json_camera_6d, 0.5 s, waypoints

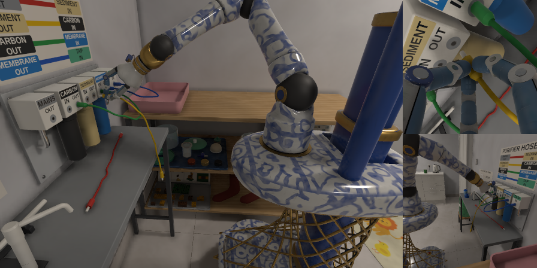R -324 -141 727, -80 50 31, 59 70 40, 6, tips 0 -7 144, 12 5 146, -12 5 146. Base. Camera 1226, 1 -89 -46
{"arm": {"position": [-0.324, -0.141, 0.727], "rotation": [0.020, -0.504, 0.863, 0.594, 0.701, 0.395], "gripper": 0.006, "thumb": [0.000, -0.007, 0.144], "index": [0.012, 0.005, 0.146], "middle": [-0.012, 0.005, 0.146]}, "base": [0.000, 0.000, 0.000]}

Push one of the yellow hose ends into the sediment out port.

{"arm": {"position": [-0.324, -0.141, 0.727], "rotation": [0.028, -0.503, 0.864, 0.594, 0.704, 0.390], "gripper": 0.000, "thumb": [0.000, -0.004, 0.143], "index": [-0.009, 0.001, 0.134], "middle": [0.010, 0.001, 0.134]}, "base": [0.000, 0.000, 0.000]}
